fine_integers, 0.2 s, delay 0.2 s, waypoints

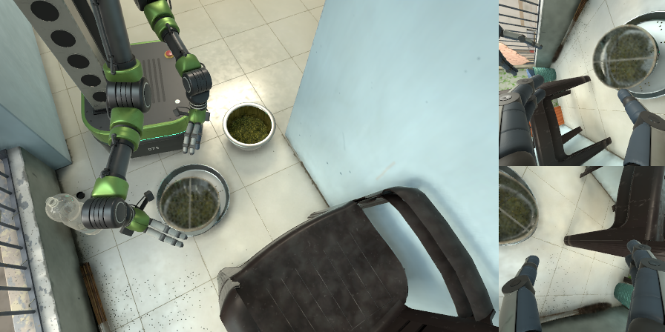R 75 -707 402, 60 -28 -75, 51 -59 63, 126, tips 0 -75 146, 12 74 147, -12 74 147. L 188 -417 352, -32 -76 -57, 22 53 -82, 110, tips 0 64 146, 12 -63 147, -12 -63 147. Camera 230 -930 1290, 13 39 -91, 97 -23 4
7500,-70665,40180,23210,10032,6430,12610,0,-7484,14559,1152,7363,14674,-1151,7363,14674,18791,-41680,35222,-5176,-25784,13495,11001,0,6404,14574,1151,-6308,14697,-1152,-6307,14697

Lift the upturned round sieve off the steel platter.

7485,-70666,35180,23328,9915,6403,12610,0,-7483,14560,1152,7360,14675,-1152,7360,14675,18783,-41683,30222,-5179,-25792,13484,11050,0,6431,14567,1152,-6342,14709,-1152,-6342,14709
